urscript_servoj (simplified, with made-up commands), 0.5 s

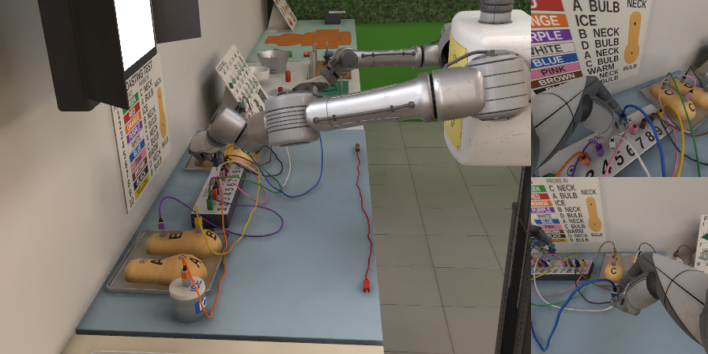R joints -18 70 13 110 85 -43 31, 507 -543 152, 15 55 -82, 96 -26 0, 1, tips 17 39 134, 18 63 135, 7 49 67, -11 47 60. L joints 82 10 -97 63 50 -22 101, 730 -246 128, -13 -56 -82, -97 23 0, 2, tips 16 -37 134, 17 -62 136, 7 -48 67, -11 -47 60. Torso joints 804. Base. Camera 355 1358 801, 13 -90 -41, -99 -12 -5
right: servoj([-0.3173, 1.2269, 0.2204, 1.9275, 1.4778, -0.7561, 0.5455])
right: rq_move(252)
right: set_thumb([0.017, 0.039, 0.134])
right: set_index([0.018, 0.063, 0.135])
right: set_middle([0.007, 0.049, 0.067])
right: set_ring([-0.011, 0.047, 0.060])
left: servoj([1.4226, 0.1773, -1.6896, 1.1038, 0.8759, -0.3873, 1.7588])
left: rq_move(250)
left: set_thumb([0.016, -0.037, 0.134])
left: set_index([0.017, -0.062, 0.136])
left: set_middle([0.007, -0.048, 0.067])
left: set_ring([-0.011, -0.047, 0.060])
set_torso([0.804])
set_base([0.000, 0.000, 0.0000])

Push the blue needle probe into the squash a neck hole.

right: servoj([-0.3163, 1.2274, 0.2195, 1.9271, 1.4777, -0.7565, 0.5462])
right: rq_move(255)
right: set_thumb([0.020, 0.060, 0.126])
right: set_index([0.020, 0.042, 0.127])
left: servoj([1.3733, 0.1398, -1.7388, 1.0075, 0.9213, -0.2178, 1.6029])
left: rq_move(255)
left: set_thumb([0.017, -0.051, 0.130])
left: set_index([0.019, -0.047, 0.131])
set_base([0.000, 0.000, -0.0002])
